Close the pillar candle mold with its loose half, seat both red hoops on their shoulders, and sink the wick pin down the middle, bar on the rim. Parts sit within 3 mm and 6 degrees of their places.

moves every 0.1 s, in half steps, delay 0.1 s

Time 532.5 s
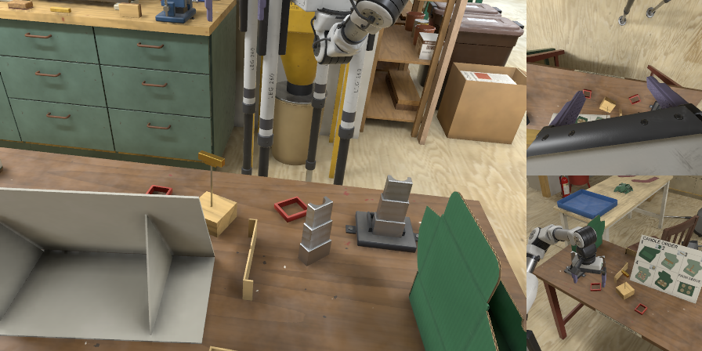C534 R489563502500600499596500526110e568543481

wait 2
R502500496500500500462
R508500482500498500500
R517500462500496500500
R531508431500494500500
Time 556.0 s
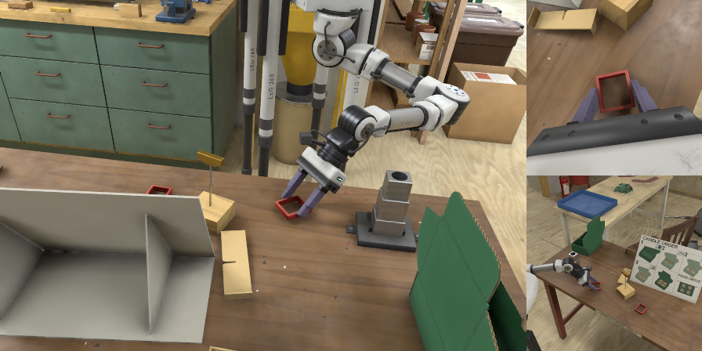C534 R525646435444577469451500587058e631612506

R507412499500504500500
R518408495500508500500
R539404487499516502500
R562404480499524502500
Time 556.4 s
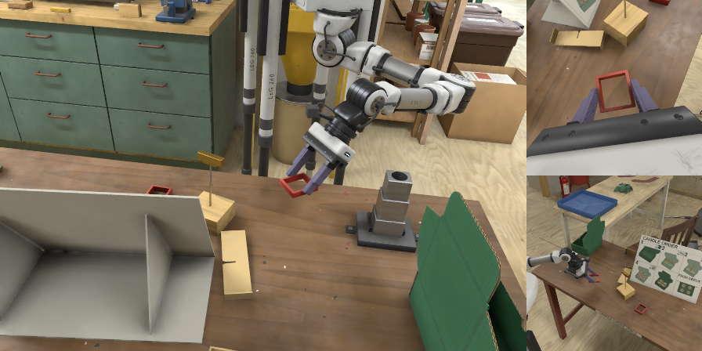C534 R528629434443577471455500589058e632603504

R583404471499532502500
R595406468500538500500
R602410467500540500500
R605416466500540500500
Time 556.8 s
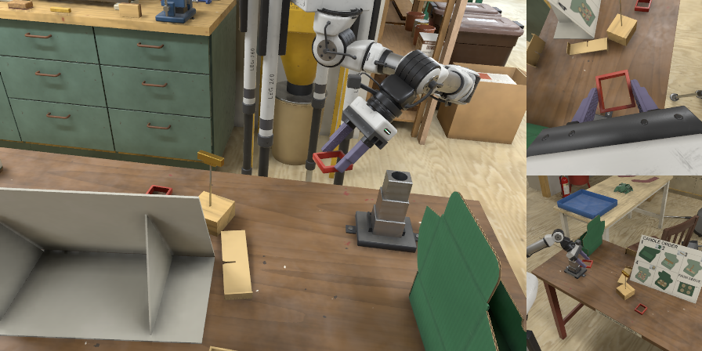C534 R545610428438577485476500597058e633597505

R603440465499540502500
R598466467499538502500
R586498470500532500500
R570518476499526497500
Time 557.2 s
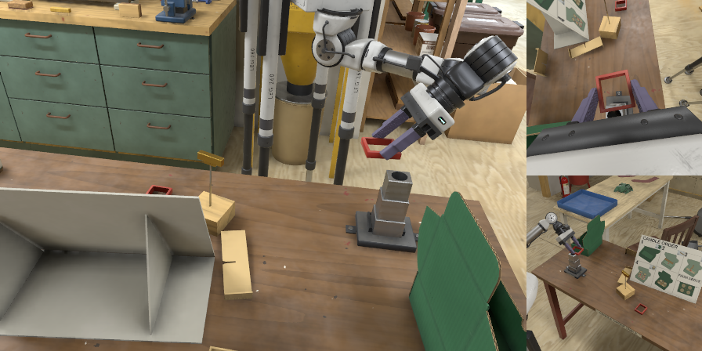C534 R565600421435576502503500600058e629591500

R544532485499516497500
R521536492501508498500
R508528497
R503518499
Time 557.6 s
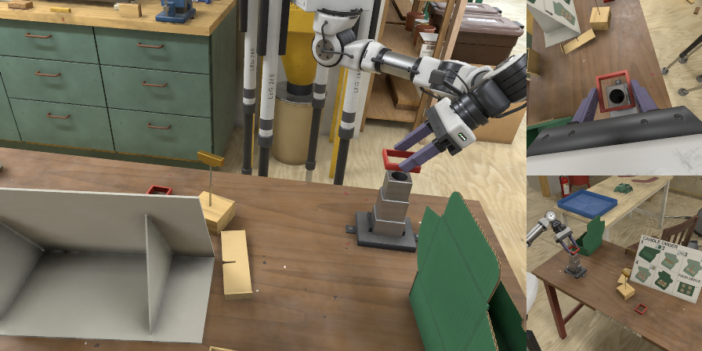C534 R573605419436576509513499599058e627592497

R502506501498500499500
R500502500
hold
hold
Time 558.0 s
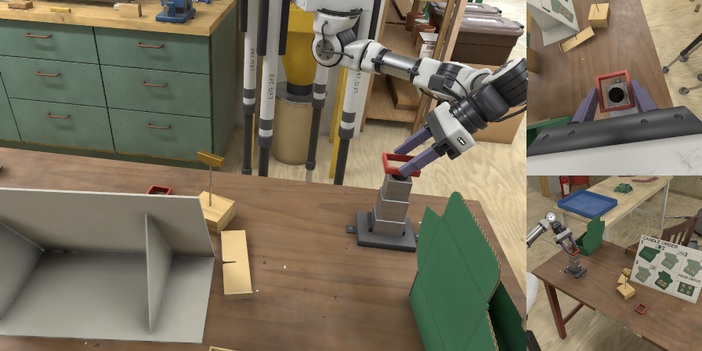C534 R574607419436577508513500599058e627593497

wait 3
R503500499
R504504500
R505516498502500501500
R505532498
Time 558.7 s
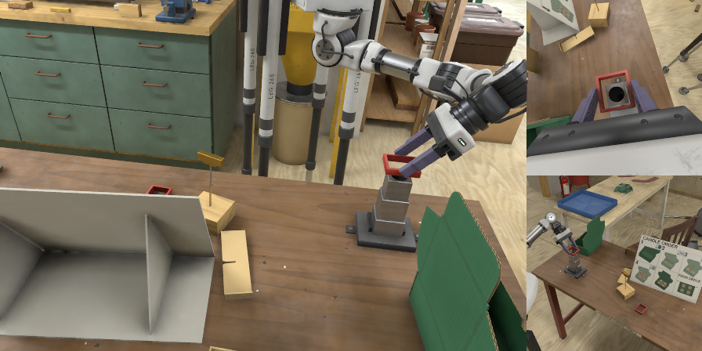C534 R574607419436577508513500599058e627593497

R503546499
R502552501
R500550500
R501546498
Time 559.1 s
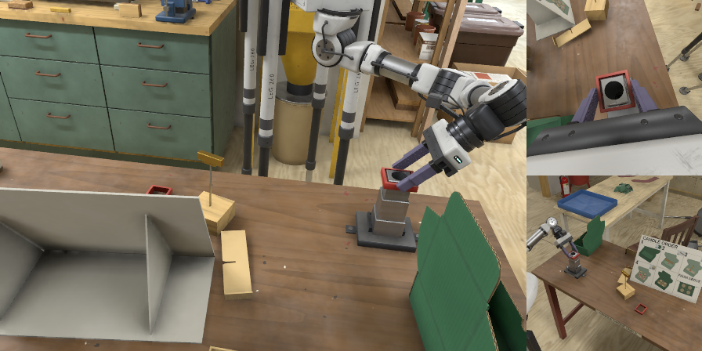C534 R574617418436576509513499599058e627598498

R501536498
R500528500
R500522500
R500524500
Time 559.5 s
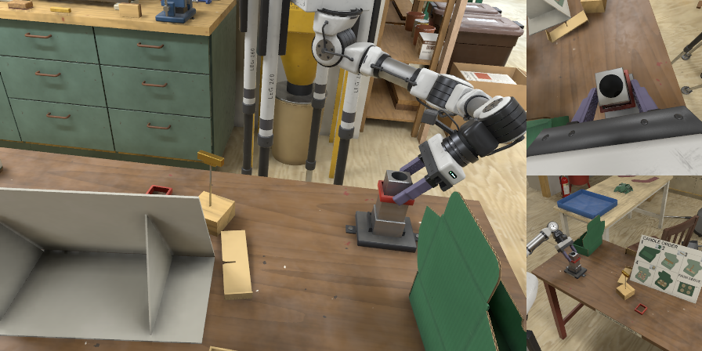C534 R574624418436576509513499599058e627602499

R502530501
R502536501
R503538499
R501538498
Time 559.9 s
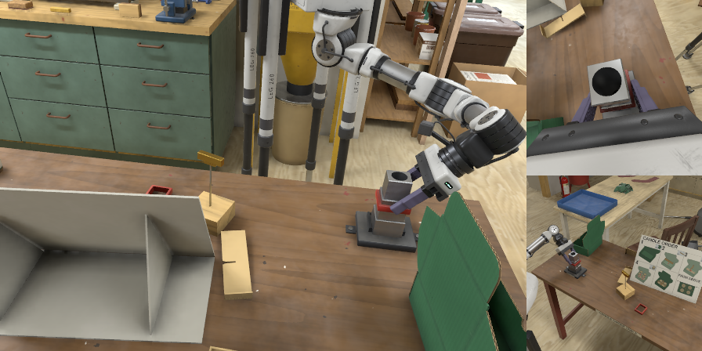C534 R574630418436576509513500599058e628605499

R503528499
R502518501
hold
hold
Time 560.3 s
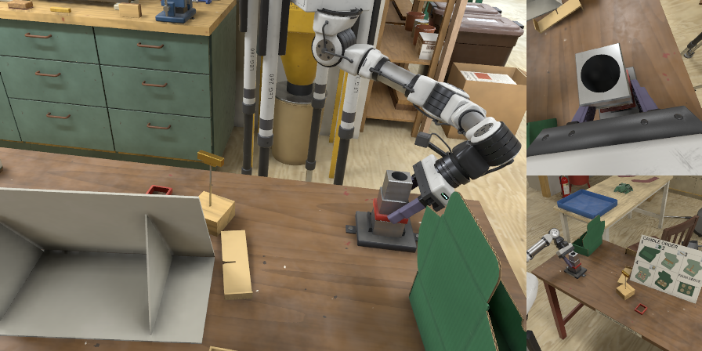C534 R574635418436576509513499599058e627608500

R501502498500500500519
hold
hold
hold
R500500500
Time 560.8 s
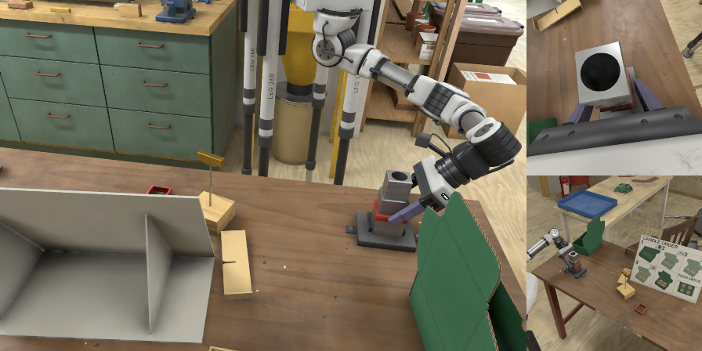C534 R574635418436576509513499599076e627608500

hold
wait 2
R500488500
R499470502
R499438502
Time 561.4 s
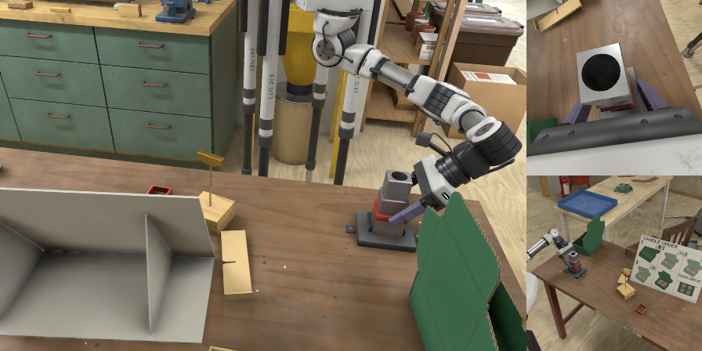C534 R575634418436576509513499599077e627608500

R497412501
R493394501501498498500
R481392503499494497505
R455392508500486496500
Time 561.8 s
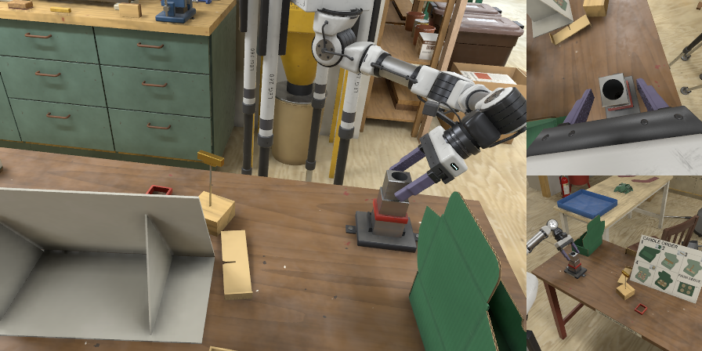C534 R574616418437577508512499599077e627600498

R424398512501476494500
R397420515500466489500
R380448518501460487500
R373476520503458488500
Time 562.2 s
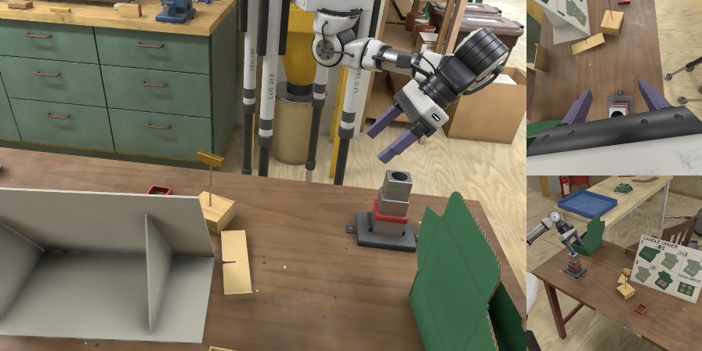C534 R557598421441581496494500600082e627588498

R373494520503456488500
R373502520503456488500
R372504521503456488500
R372502521505456489500e442434463
